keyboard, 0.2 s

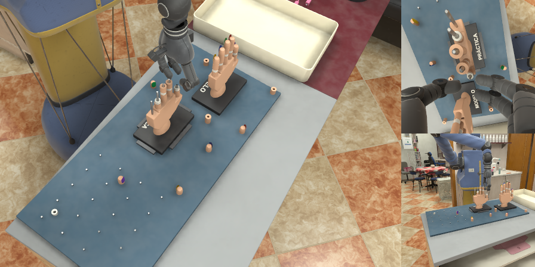R -9 918 731, 5 100 -4, -60 6 79, 24, tips 0 -24 159, 15 22 161, -15 22 160. Camera 1101, 5 85 52, 100 -6 0

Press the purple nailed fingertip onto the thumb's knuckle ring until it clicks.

> a10 r34 s7 q5 j1
